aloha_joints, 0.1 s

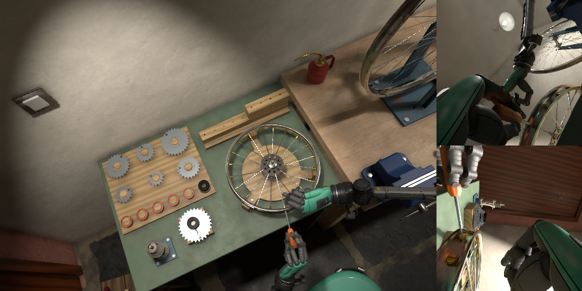R joints 57 48 -79 98 2 9 2, 554 -24 147, 83 37 -42, -25 92 31, 0, tips 21 44 80, 17 48 125, 6 44 75, -10 40 66, -23 39 60. L joints 22 24 -67 61 29 79 -43, 447 29 55, 90 -38 23, 40 47 -79, 11, tips 15 -32 124, 24 -58 125, 6 -57 125, -10 -43 56, -22 -42 50. Torso joints 331. Base. Camera 387 207 1181, 39 -13 -91, -54 -83 -11
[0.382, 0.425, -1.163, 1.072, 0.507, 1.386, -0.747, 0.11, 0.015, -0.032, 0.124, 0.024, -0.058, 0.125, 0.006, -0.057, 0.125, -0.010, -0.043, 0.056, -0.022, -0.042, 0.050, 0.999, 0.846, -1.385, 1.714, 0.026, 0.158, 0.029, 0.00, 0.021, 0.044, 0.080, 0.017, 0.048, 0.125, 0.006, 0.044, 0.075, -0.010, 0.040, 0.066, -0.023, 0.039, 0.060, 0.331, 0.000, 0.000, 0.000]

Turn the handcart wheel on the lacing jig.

[0.386, 0.429, -1.164, 1.071, 0.501, 1.383, -0.751, 0.00, 0.017, -0.051, 0.118, 0.021, -0.045, 0.120, 0.006, -0.051, 0.122, -0.010, -0.043, 0.056, -0.022, -0.042, 0.050, 0.999, 0.845, -1.386, 1.714, 0.026, 0.158, 0.029, 0.00, 0.021, 0.044, 0.080, 0.017, 0.048, 0.124, 0.006, 0.044, 0.075, -0.010, 0.040, 0.067, -0.023, 0.039, 0.060, 0.331, 0.000, 0.000, 0.000]
